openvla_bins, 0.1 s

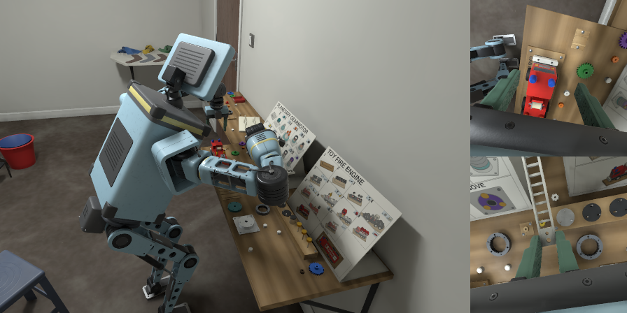R 143 70 1331, 30 76 58, 30 50 -81, 21. L -96 -141 1629, -4 85 52, 96 -10 25, 77. Base. Camera 871, 4 -86 -51

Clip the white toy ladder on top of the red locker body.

117 119 138 128 122 124 29 125 121 140 128 128 128 179 128 128 128
